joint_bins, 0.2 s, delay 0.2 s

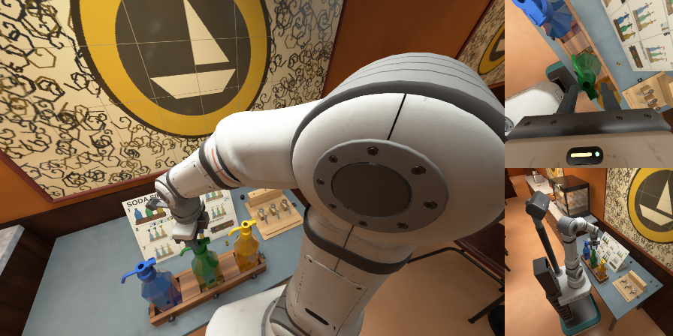R joints -38 -2 133 0 48 -32, 319 202 1069, 1 0 -100, 94 -33 1, 41. Torso joints 538. Base. Camera 5 126 1578, 73 -21 -65, -28 -96 0

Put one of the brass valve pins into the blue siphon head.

150 132 115 129 137 101 78 128 128 128 128
